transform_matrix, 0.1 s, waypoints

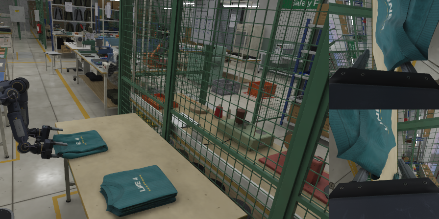R 576 -139 54, 96 0 -29, 29 -1 96, 71. L 586 89 51, 97 -1 -26, -26 1 -97, 73. Base. Camera 384 -1634 904, 49 80 -35, 87 -49 8
right matrix: 0.005 0.286 0.958 0.576 1.000 -0.007 -0.003 -0.139 0.006 0.958 -0.286 0.054; gripper: 0.071
left matrix: -0.008 -0.261 0.965 0.586 -1.000 0.006 -0.007 0.089 -0.004 -0.965 -0.261 0.051; gripper: 0.073
base: 0.000 0.000 0.000

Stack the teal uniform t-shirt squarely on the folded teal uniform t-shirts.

right matrix: 0.005 0.286 0.958 0.576 1.000 -0.005 -0.004 -0.139 0.003 0.958 -0.286 0.057
left matrix: -0.006 -0.271 0.963 0.586 -1.000 0.007 -0.004 0.089 -0.006 -0.963 -0.271 0.056; gripper: 0.070
